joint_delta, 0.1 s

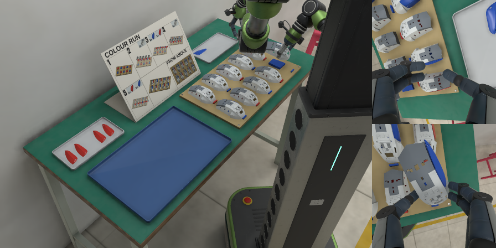R joints -19 5 103 34 -103 66, 507 -16 96, 38 10 -92, 67 -71 20, 53, tips 0 -36 145, 12 35 146, -12 34 146. L joints -9 28 75 -20 -88 -155, 609 177 109, -36 7 -93, 87 38 -30, 31, tips 0 24 129, 12 -23 131, -12 -24 131. Torso joints 680. Base. Camera -892 500 1050, 71 -4 -70, -5 -100 0

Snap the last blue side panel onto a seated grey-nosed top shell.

R513537444528481623485t500516497i500484497m500486497 L587457510470638565500t500500500m500500500 B500500500
